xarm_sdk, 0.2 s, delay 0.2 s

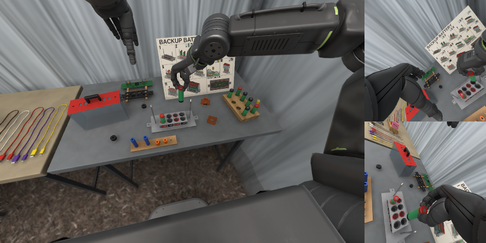R 499 -81 217, 0 -1 -100, 79 61 0, 14, tips 12 26 104, 19 52 105, 5 53 105, -8 35 47, -18 35 43. L 472 41 366, 0 0 -100, -100 0 0, 81, tips 13 10 103, 18 -89 104, 3 -90 105, -11 -90 102, -24 -88 86. Base. Camera 127 -15 507, 59 -12 -80, -19 -98 0
right.set_servo_cartesian([498.6, -81.5, 217.2, -179.8, 0.2, 127.5])
right.set_gripper_position(143)
right.move_thumb(12.2, 26.5, 103.9)
right.move_index(19.4, 51.9, 104.8)
right.move_middle(5.2, 53.4, 105.1)
right.move_ring(-8.4, 35.2, 47.1)
right.move_little(-18.0, 34.7, 42.8)
left.set_servo_cartesian([472.0, 41.2, 366.3, 179.8, 0.1, -89.9])
left.set_gripper_position(850)
left.move_thumb(12.6, 10.4, 103.3)
left.move_index(17.7, -89.0, 104.2)
left.move_middle(3.4, -89.5, 105.2)
left.move_ring(-10.5, -90.1, 102.1)
left.move_little(-23.7, -87.9, 85.7)
base.move(0.0, 0.0, 0.0)

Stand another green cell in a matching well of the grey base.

right.set_servo_cartesian([497.1, -58.2, 156.6, -180.1, 0.0, 127.5])
right.set_gripper_position(0)
right.move_thumb(12.9, 41.4, 98.9)
right.move_index(18.1, 44.6, 102.3)
right.move_middle(5.0, 45.6, 101.9)
right.move_ring(-8.5, 35.4, 46.8)
right.move_little(-17.4, 33.9, 43.4)
left.set_servo_cartesian([472.1, 41.2, 366.4, 179.7, 0.0, -89.9])
base.move(0.1, 0.0, 0.0)
